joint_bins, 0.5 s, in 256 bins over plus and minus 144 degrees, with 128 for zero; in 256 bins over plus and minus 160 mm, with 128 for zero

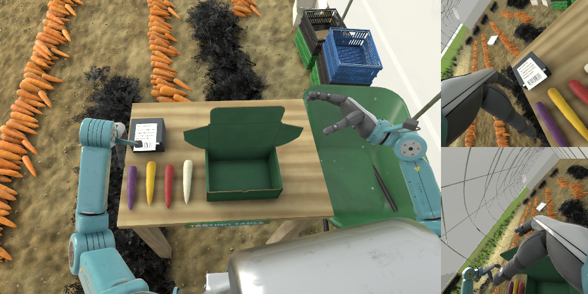R joints 27 44 -7 114 -79 45 -122, 479 -162 385, -6 100 4, 100 6 -7, 96, tips 15 -12 123, 21 106 124, 4 106 125. L joints 38 34 -6 98 28 -99 12, 521 385 163, -16 5 -99, -98 -12 15, 96, tips 15 12 123, 21 -106 124, 4 -106 125. Torso joints 381. Base. Camera 76 132 929, 50 -6 -86, -6 -100 4

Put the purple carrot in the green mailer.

128 128 128 128 128 128 128 255 128 128 128 128 128 128 128 128 128 127 134 130 118 153 127 91 255 128 128 128 128 128 128 128 128 128 128 128 128 128
